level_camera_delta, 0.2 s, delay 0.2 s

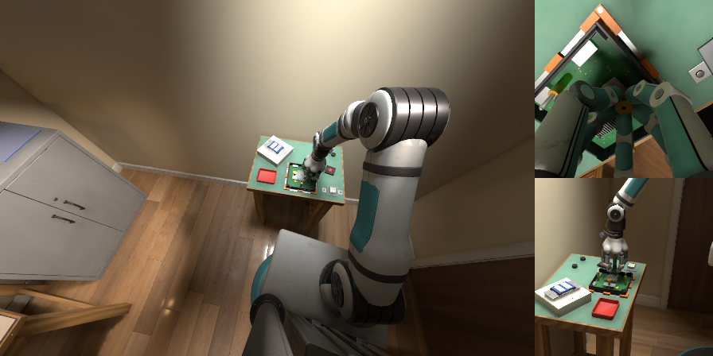R 224 782 485, 0 100 0, -28 0 -96, 16, tips 0 -16 147, 15 -5 147, 9 13 147, -9 13 147, -15 -5 147. Camera 834, 0 86 51, 100 0 0

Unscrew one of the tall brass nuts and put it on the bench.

R500498500499498500507t500496499i503499499m503503499r498503499l496499499
